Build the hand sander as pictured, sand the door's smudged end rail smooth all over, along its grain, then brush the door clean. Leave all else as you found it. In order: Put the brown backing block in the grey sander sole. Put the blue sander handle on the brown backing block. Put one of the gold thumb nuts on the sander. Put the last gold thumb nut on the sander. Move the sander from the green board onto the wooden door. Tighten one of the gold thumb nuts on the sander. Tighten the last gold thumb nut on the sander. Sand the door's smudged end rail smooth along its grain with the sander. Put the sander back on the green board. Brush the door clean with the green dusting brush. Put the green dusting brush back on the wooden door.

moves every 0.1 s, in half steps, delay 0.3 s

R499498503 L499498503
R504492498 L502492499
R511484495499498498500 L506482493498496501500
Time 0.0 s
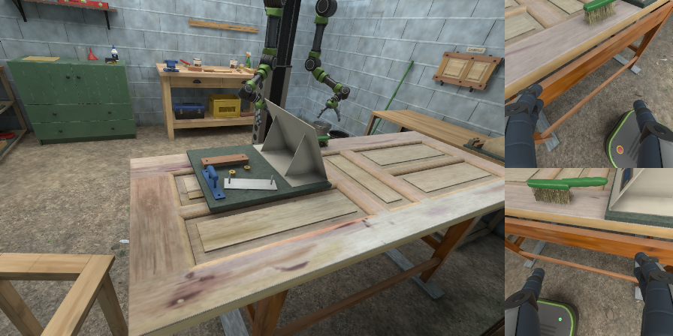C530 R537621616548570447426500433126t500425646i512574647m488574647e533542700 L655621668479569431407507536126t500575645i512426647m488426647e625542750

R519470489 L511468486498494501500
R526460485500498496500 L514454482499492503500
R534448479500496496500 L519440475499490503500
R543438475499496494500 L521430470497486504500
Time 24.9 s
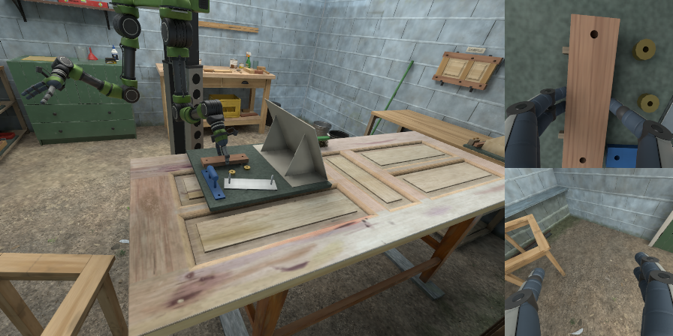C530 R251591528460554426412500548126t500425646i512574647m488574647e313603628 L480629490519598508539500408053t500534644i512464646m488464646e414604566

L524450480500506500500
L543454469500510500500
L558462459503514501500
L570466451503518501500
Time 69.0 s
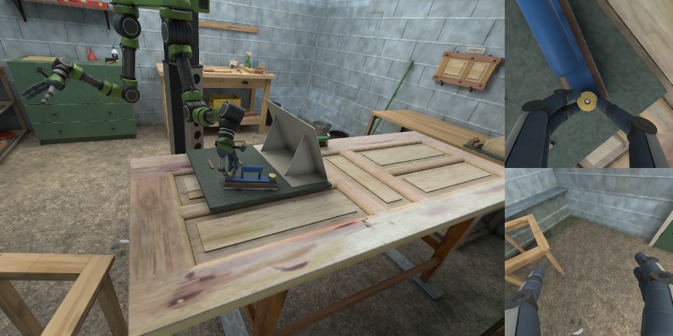C530 R251591528460554426412500548126t500425646i512574647m488574647e313603628 L488622448516599494458501409020t500518645i512481646m488482646e438591533

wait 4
L501506497t500496499i500504499m500503499
Lt500501500i500501500m500501500
Lt500502500i500498500m500499500
Lt500503500i500497500m500497500
Lt500503500i500496500m500496500
L501504497t500505500i500495500m500494500
Lm500494500
Lt500504500
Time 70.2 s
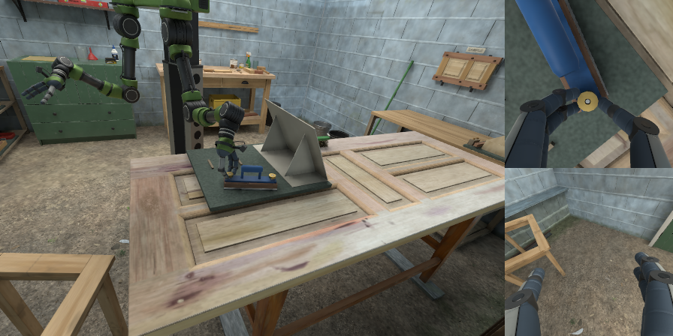C530 R251591528460554426412500548126t500425646i512574647m488574647e313603628 L488623448516599494458501409025t500521645i512478646m488480646e438591533

Lt500502501m500498501
hold
L501496497
L501482497
L501464497
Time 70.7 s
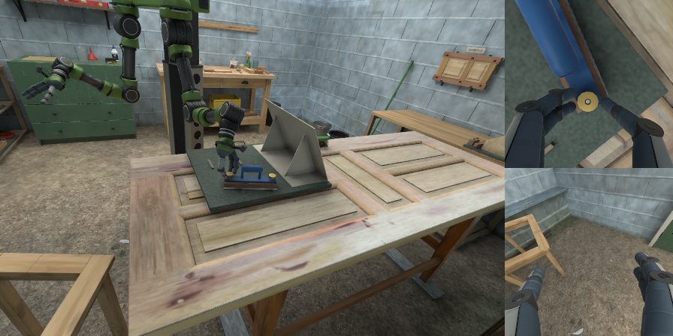C530 R251591528460554426412500548126t500425646i512574647m488574647e313603628 L488623448516599494458501409035t500527645i512474646m488474646e438591533

L501452497
L503448496500498500500t500508500i500492501m500492500
L510448498500494496500
L521456499499486489500
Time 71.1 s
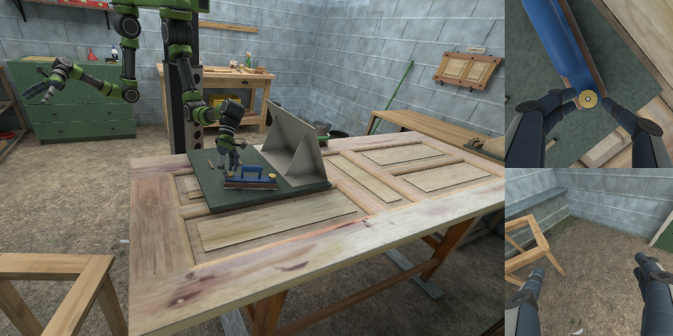C530 R251591528460554426412500548126t500425646i512574647m488574647e313603628 L488619448516599494458501409035t500527646i512474646m488474647e439591532

L535468499499478483500i500497500
L548478499497470475500
L556486498497466470500t500501500
L560490500495462467500
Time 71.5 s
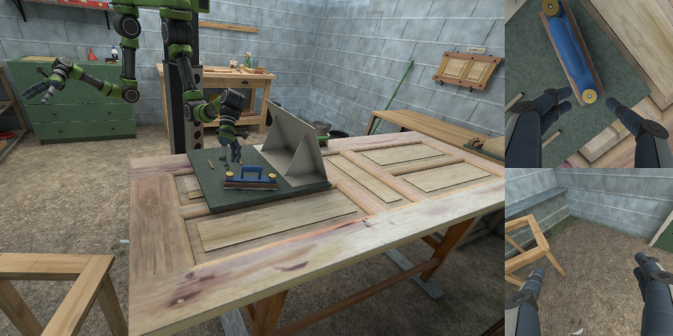C530 R251591528460554426412500548126t500425646i512574647m488574647e313603628 L491610448520598494463502407050t500534646i512467647m488467647e440590530

L563492501494460465500
L561492502493462466500
L554494501492468469500
L545496501493474472500
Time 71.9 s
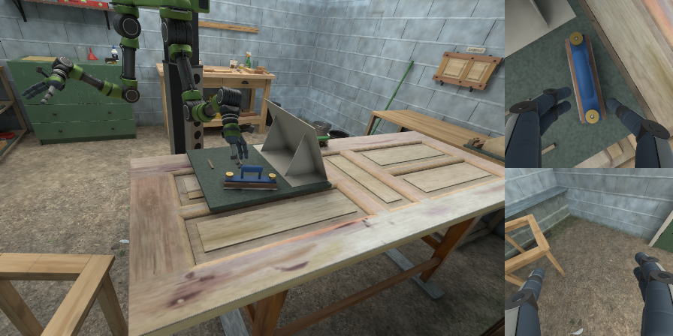C530 R251591528460554426412500548126t500425646i512574647m488574647e313603628 L501606449537593498483505401051t500535646i512466647m488466647e439590530

L536496501494478478500
L524498500497484484500
L513500498
L505502497
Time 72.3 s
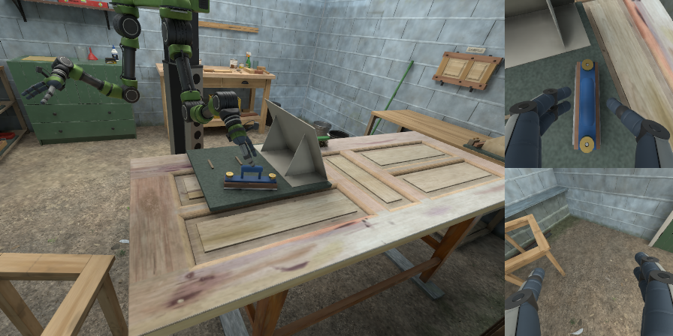C530 R251591528460554426412500548126t500425646i512574647m488574647e313603628 L510605450553585503503502400051t500535646i512466647m488466647e437591531

hold
hold
L496516497
L492530497
L492540497500498500500
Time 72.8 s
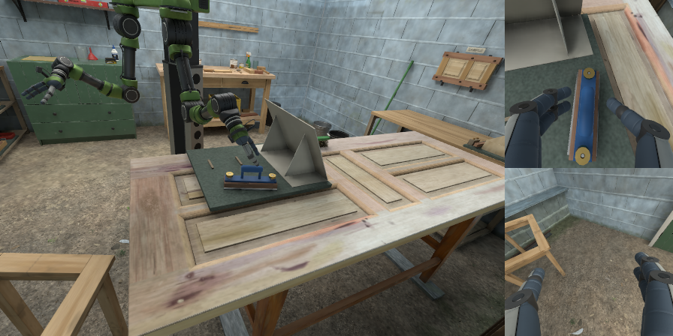C530 R251591528460554426412500548126t500425646i512574647m488574647e313603628 L513604450557582505509500400051t500535646i512466647m488466647e436591531

L499542498
L505538497
L508534498t500496500i500505500m500505500
L507528497t500495500i500506500
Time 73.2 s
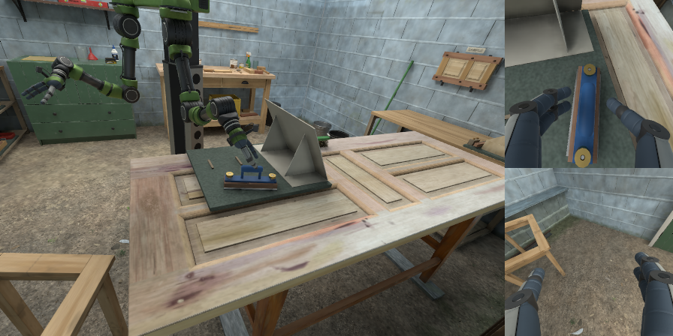C530 R251591528460554426412500548126t500425646i512574647m488574647e313603628 L512608450557582505509500400051t500535646i512466647m488466647e435592532

L505522497t500495500m500505500
Lt500497499i500503499
Lt500490497i500507498m500508498
Lt500497499i500503499m500503499
